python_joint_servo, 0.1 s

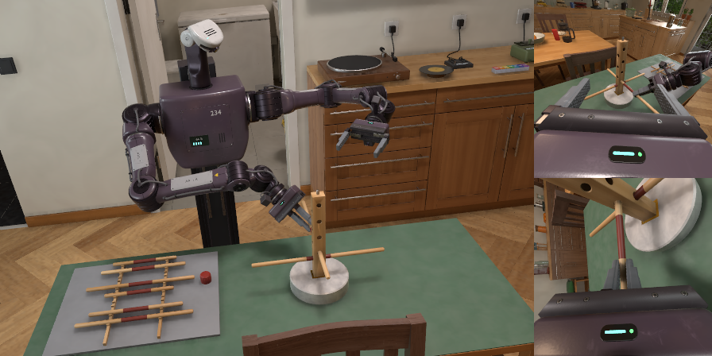R joints 63 2 -77 90 -36 -48 -27, 510 251 892, 57 58 -58, -7 -67 -74, 10. L joints 109 120 -93 111 -41 48 -112, 430 428 1080, 70 -68 -23, -69 -72 0, 110. Torso joints 629. Base. Camera 1688 -64 1732, -87 14 -48, 20 98 -7
right.servo_j([1.098, 0.042, -1.336, 1.567, -0.622, -0.836, -0.479])
right.gripper.move(0.010)
left.servo_j([1.897, 2.092, -1.622, 1.940, -0.710, 0.846, -1.948])
left.gripper.move(0.110)
torso.move(0.629)
base.move(0.000, 0.000, 0.000)

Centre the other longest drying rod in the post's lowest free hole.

right.servo_j([1.131, 0.033, -1.317, 1.445, -0.607, -0.734, -0.529])
right.gripper.move(0.000)
left.servo_j([1.897, 2.093, -1.621, 1.940, -0.710, 0.848, -1.949])
